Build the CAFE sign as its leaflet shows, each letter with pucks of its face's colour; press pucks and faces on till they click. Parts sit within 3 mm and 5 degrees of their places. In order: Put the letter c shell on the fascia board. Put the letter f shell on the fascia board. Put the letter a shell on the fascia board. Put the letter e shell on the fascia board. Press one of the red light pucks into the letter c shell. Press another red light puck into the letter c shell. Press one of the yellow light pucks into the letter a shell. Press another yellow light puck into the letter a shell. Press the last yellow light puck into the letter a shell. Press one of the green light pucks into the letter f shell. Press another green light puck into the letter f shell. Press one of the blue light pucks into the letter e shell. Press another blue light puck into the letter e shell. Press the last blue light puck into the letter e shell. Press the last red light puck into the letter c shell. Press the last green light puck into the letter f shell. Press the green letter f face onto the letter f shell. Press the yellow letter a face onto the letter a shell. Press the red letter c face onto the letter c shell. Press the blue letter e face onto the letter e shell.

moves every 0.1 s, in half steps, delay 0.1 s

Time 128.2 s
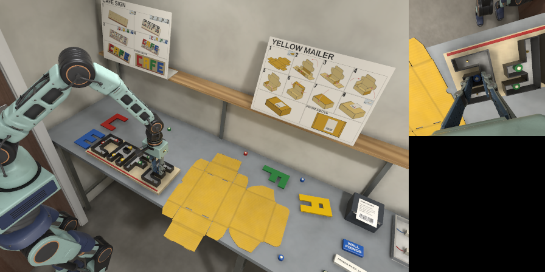C542 R458729449500600500414500551027e412589422

R500470500
R500464500
R502452501
R499446502
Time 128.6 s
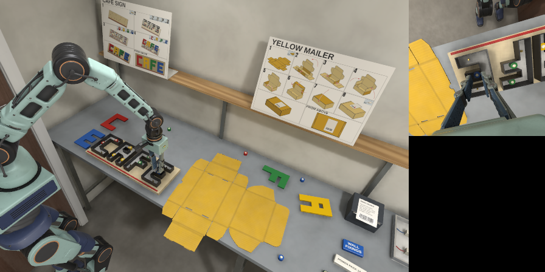C542 R458722449500600500414500551027e410586420

R499450502
R500460500
R500478500
hold
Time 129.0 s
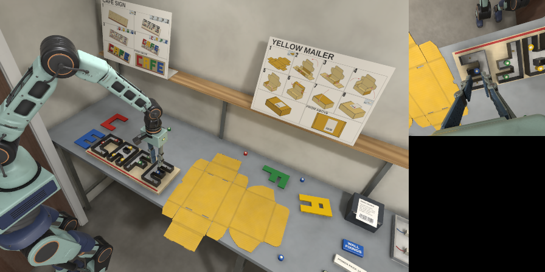C542 R458712449501600500414500551027e405580418

hold
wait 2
B500499500
B500496500
B501493500
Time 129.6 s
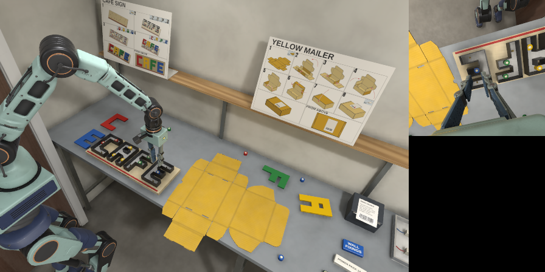C542 R458712449500600500414500551027e405580418

B501491500
R500500500 B501488500
B501485500
B502483500
